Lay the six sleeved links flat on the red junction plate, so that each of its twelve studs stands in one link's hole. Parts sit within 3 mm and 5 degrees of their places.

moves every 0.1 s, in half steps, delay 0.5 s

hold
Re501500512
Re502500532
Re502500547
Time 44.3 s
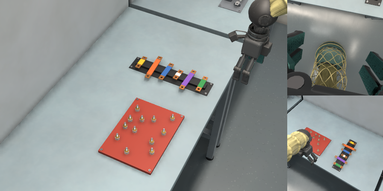C546 R589746518501600500555500583112e682612509

Re502500541
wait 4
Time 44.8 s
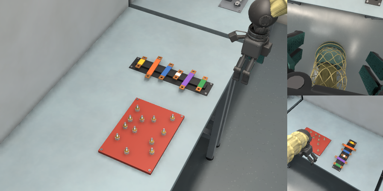C546 R589746518501600500555500583112e682612515

hold
B503500500
B513500500
B527500500
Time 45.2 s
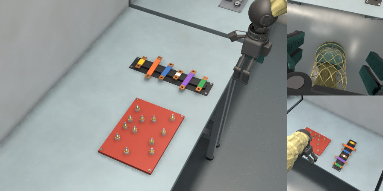C546 R589746518500600500555500583112e683612517

B540500500
B549500500
B552500500
B550500501
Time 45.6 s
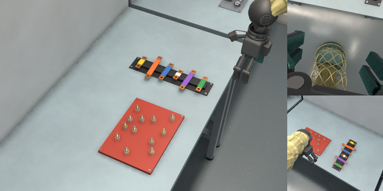C546 R588746519500600500555500583112e681612518

B544500501
B532500500
B517500500
hold
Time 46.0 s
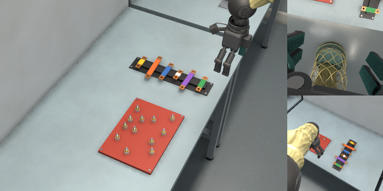C546 R570746530501600500555500583112e664612529

hold
hold
hold
hold
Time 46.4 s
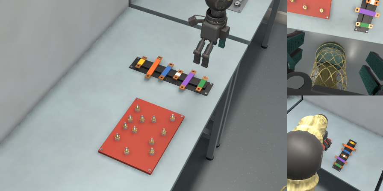C546 R558747538501600500555500583112e652612537

hold
R504502501500496500460
R502512506500490500460
R500524515500482500460
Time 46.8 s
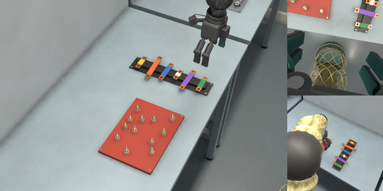C546 R558746538501600500555500584112e652612537

R503530520500476500460
R507536525500470500463
R507542527500466500500
R506544530500464500500
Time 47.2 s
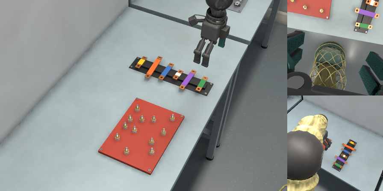C546 R559747538500600500552500585100e652613538

R504544530500464500500
R503544528501464502500
R505544528501464502500
R508544529500464500500
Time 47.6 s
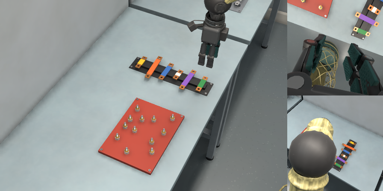C546 R560755543501600500532500595039e649616547

R508544529502462499500
R506544530502464499500
R505544528500464500500
R505544528500464500500
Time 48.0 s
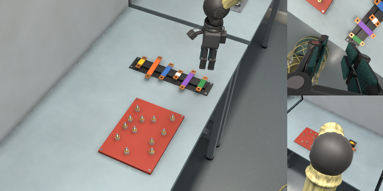C546 R561765550500600500505500600039e645621558

R506544530501464502500
R506544530501464502500
R505544528500464500500
R505544528500464500500
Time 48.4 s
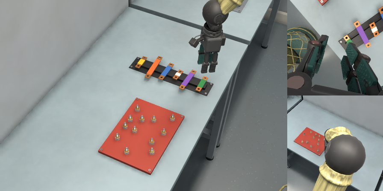C546 R562775556501600500476500597039e642627569

R504544530500464500500e492536548
R506542530501464502500e494536547
R505544528501462502500e492536541
R505544528502464499500e492538539
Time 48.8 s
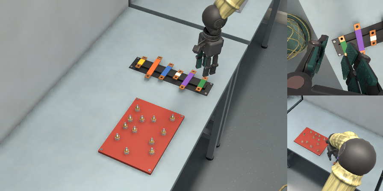C546 R564785562501600500451500587039e639634578

R505544528502466499500e493538537
R507544525500468500500e494536533
R506544521500472500500e491534527
R504540514500480500500
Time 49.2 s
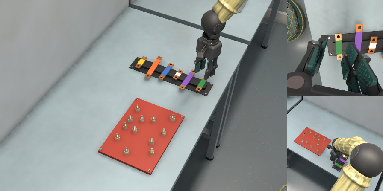C546 R565795569500600500428500569039e637643589

R500532508501488502500
R499522504501494502500
R502514499
R502506499
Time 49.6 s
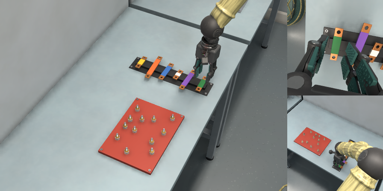C546 R566805574501600500413501550039e636651596

hold
hold
hold
hold
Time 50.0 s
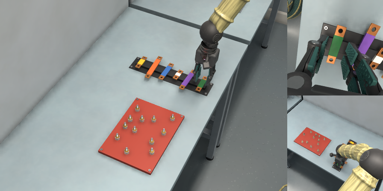C546 R566810575500600500410500545039e634655598

R499508498
R497514497499500498500
R497518497
R500516500
R502512499
hold
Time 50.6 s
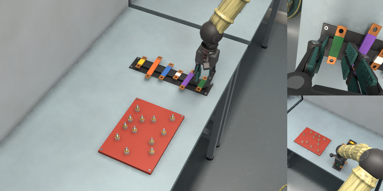C546 R566811575500600500411500545039e633655597

R499502498
R500502500500500500473
hold
hold
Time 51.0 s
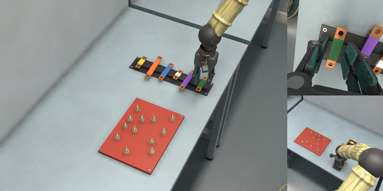C546 R566814575501600500411501545039e631658597

hold
hold
hold
R499480498
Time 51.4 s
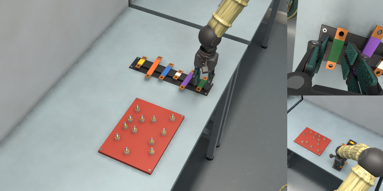C546 R566815575501600500411501545032e631658597

R499460498
R496450493502504499500
R490454484500508500500
R473466470500516500500
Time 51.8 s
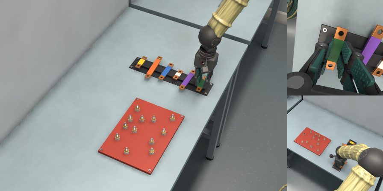C546 R566815575501600500411501545021e631658597

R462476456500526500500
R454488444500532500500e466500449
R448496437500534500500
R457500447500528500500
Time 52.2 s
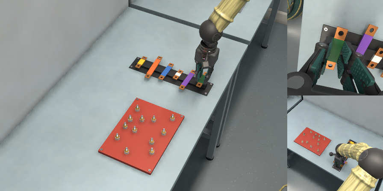C546 R565806574501600500412501547021e634652596

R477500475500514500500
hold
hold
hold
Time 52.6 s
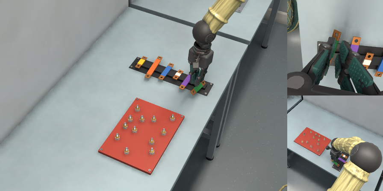C546 R555803562501600500425501566012e628651585

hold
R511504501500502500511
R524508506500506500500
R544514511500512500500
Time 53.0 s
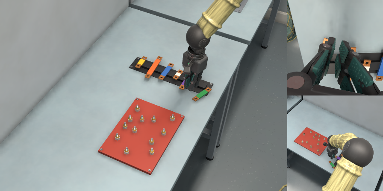C546 R552803559501600500429501571012e625652582

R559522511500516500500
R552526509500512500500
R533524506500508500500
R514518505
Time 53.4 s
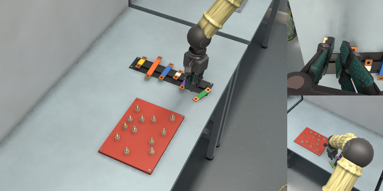C546 R555804560501600500431501572023e626651581

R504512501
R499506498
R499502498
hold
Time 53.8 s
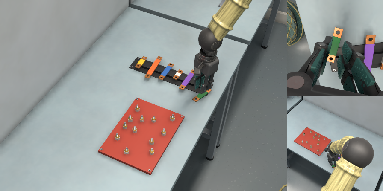C546 R565809562501600500437501578023e627649580

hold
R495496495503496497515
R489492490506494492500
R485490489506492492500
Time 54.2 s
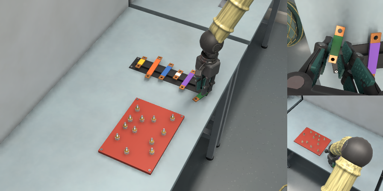C546 R565810562501600500438501578023e626650580

R485492489506492492500
R492500494
R498508499
hold
R500502500
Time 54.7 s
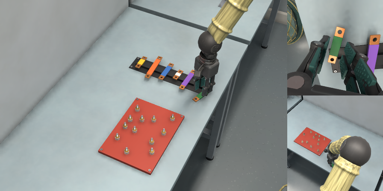C546 R564809561504600503435501576038e624650577

hold
hold
R500506500
R500514500
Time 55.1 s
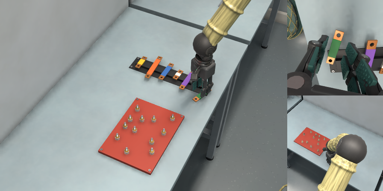C546 R562810560507600505433501574038e622651575

R500522500
R500526500
R502526499
R502524499
R500516500
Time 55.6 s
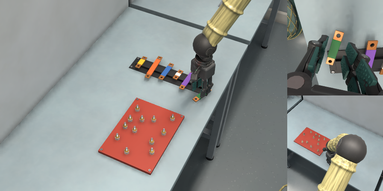C546 R562811560507600505433501575038e621652575

R500510500
hold
hold
hold
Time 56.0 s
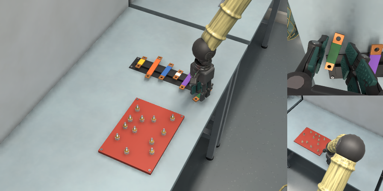C546 R562816560507600505433501574038e618656574

R500500500500500500474
hold
hold
hold
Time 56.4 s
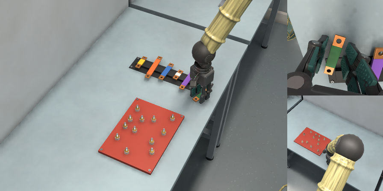C546 R562818560507600505433501574038e618657574

hold
hold
hold
hold
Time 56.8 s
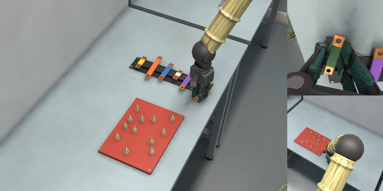C546 R562818560507600505433501574021e618657574

R499474498
R499448498
R494438493500502500500e528464505
R483444484500508500500e520474499
R463458470500514500500e504486484
R448472458499520502500
R436484444499526504500
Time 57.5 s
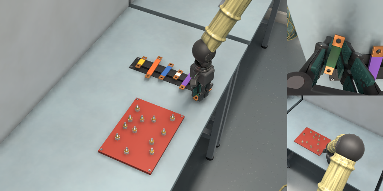C546 R562813560507600505433501575021e620653574

R428494438499530504500
R425500435497532505500
R426500437497532505500
R424500437497532505500
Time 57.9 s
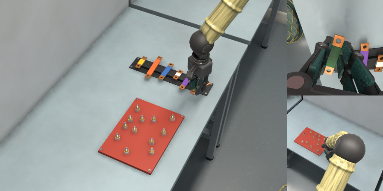C546 R555803554506600504441500581021e622649571

R426502439499532504500e466538465
R434506445499528504500e471544491
R444510453497524505500e474546505
R461512469499516504500e482538509
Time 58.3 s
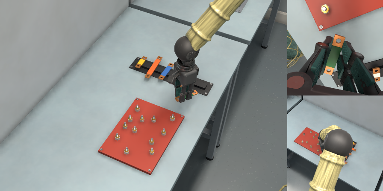C546 R539803540504600502462500592021e614654559

R477510481499510502500e487528507
R489510490e494518510
R497510497e497514513
R501506502e499508511
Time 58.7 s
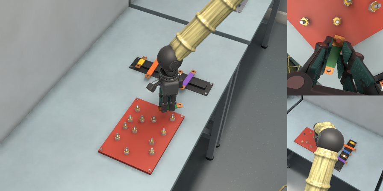C546 R524804528502600500483500599021e607664555

Re500502506
hold
hold
R502502499
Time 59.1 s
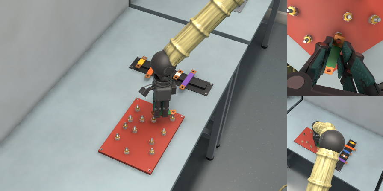C546 R521807525501600499487501599021e605669557

R502506499
R500508500
R500508500
R500510500
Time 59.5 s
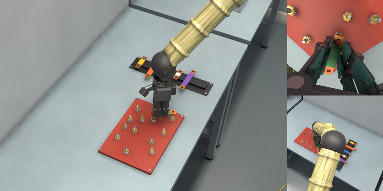C546 R521807526501600499487501599021e605669558

R500514500
R500514500
R502514499
R502510499
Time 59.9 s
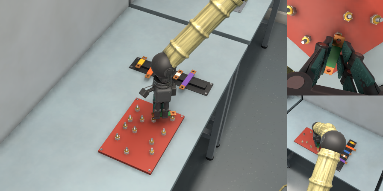C546 R521808526501600499487501599021e605670558

R500508500
R500504500
hold
hold
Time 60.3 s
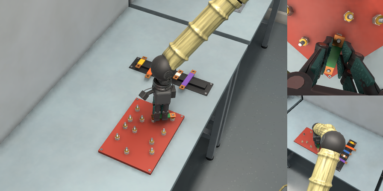C546 R521812526501600499487501599021e604672557

R499502498502500499510
R499502498502500499508
hold
hold
hold
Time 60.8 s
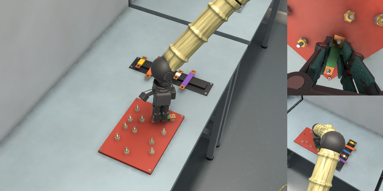C546 R521813526501600499487501599021e603673557

hold
R502482499
R502464501
R504456509500498500500
